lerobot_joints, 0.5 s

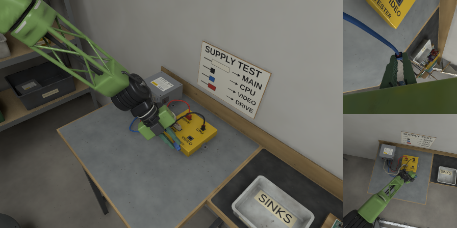R joints 2 44 97 -79 22 -14, 1022 -127 112, 51 -38 -77, 83 1 55, 14. Torso joints 646. Base. Camera 851 -579 727, 22 68 -69, 96 -29 2
{"j1.pos": 2.3, "j2.pos": 44.3, "j3.pos": 97.0, "j4.pos": -79.5, "j5.pos": 21.7, "j6.pos": -13.9, "grip.pos": 14, "t1.pos": 645.9, "forward.pos": 0.0, "left.pos": 0.0, "turn_left.pos": 0.0}

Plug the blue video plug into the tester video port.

{"j1.pos": 4.6, "j2.pos": 43.8, "j3.pos": 95.8, "j4.pos": -79.5, "j5.pos": 3.4, "j6.pos": 14.2, "grip.pos": 0, "t1.pos": 645.9, "forward.pos": 0.0, "left.pos": 0.0, "turn_left.pos": 0.0}
